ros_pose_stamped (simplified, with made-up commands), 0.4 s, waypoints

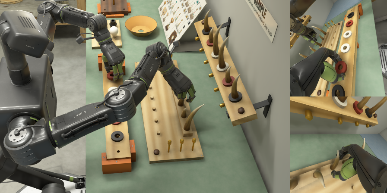R 600 87 77, 12 13 -98, 71 -70 0, 49, tips 15 14 124, 23 79 126, 6 78 125, -10 40 66, -21 39 60. L 328 248 71, 1 0 -100, -57 82 -1, 39, tips 15 -19 124, 24 -73 125, 6 -73 125, -10 -43 56, -22 -42 51. Base. Camera 305 -970 1089, 10 72 -69, 99 -12 2
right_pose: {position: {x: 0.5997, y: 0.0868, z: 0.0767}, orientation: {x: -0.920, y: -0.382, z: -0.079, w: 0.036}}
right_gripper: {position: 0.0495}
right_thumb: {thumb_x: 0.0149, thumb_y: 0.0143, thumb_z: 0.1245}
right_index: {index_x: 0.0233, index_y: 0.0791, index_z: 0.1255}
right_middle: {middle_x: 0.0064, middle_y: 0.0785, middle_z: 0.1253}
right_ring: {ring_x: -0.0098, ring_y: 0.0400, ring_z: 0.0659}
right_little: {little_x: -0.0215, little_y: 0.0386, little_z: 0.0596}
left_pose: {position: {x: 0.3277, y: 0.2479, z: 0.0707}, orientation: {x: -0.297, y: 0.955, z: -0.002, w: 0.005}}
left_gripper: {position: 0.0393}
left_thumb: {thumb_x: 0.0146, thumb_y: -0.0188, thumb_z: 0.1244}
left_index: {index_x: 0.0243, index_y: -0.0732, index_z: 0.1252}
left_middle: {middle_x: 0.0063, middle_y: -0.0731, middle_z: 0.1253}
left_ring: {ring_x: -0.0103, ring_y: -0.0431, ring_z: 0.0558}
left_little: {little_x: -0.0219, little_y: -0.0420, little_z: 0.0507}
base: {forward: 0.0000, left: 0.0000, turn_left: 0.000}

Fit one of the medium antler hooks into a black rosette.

right_pose: {position: {x: 0.5981, y: 0.0879, z: 0.0693}, orientation: {x: -0.922, y: -0.379, z: -0.075, w: 0.037}}
right_gripper: {position: 0.0385}
right_thumb: {thumb_x: 0.0155, thumb_y: 0.0231, thumb_z: 0.1235}
right_index: {index_x: 0.0233, index_y: 0.0727, index_z: 0.1250}
right_middle: {middle_x: 0.0064, middle_y: 0.0726, middle_z: 0.1248}
right_ring: {ring_x: -0.0099, ring_y: 0.0400, ring_z: 0.0654}
right_little: {little_x: -0.0213, little_y: 0.0386, little_z: 0.0596}
left_pose: {position: {x: 0.3283, y: 0.2446, z: 0.0621}, orientation: {x: -0.297, y: 0.955, z: -0.001, w: 0.000}}
left_gripper: {position: 0.0245}
left_thumb: {thumb_x: 0.0148, thumb_y: -0.0242, thumb_z: 0.1235}
left_index: {index_x: 0.0231, index_y: -0.0698, index_z: 0.1245}
left_middle: {middle_x: 0.0063, middle_y: -0.0706, middle_z: 0.1243}
left_ring: {ring_x: -0.0103, ring_y: -0.0426, ring_z: 0.0573}
left_little: {little_x: -0.0214, little_y: -0.0410, little_z: 0.0522}
base: {forward: 0.0000, left: 0.0001, turn_left: 0.000}
